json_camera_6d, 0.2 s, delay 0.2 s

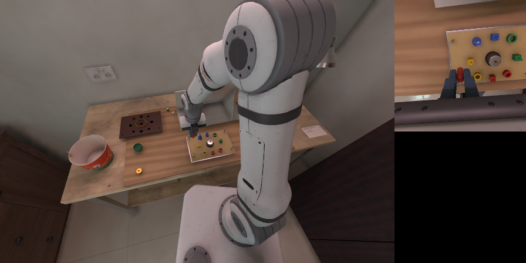R -20 13 715, -1 59 81, 97 -18 14, 13. Base. Head 5 54. Camera 1543, 0 -59 -81
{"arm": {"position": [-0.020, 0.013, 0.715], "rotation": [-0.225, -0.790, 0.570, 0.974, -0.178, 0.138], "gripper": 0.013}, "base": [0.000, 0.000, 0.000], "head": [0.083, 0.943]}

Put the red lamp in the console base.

{"arm": {"position": [0.076, 0.048, 0.731], "rotation": [-0.224, -0.789, 0.572, 0.975, -0.182, 0.131], "gripper": 0.000}, "base": [0.000, 0.000, 0.000], "head": [0.082, 0.943]}
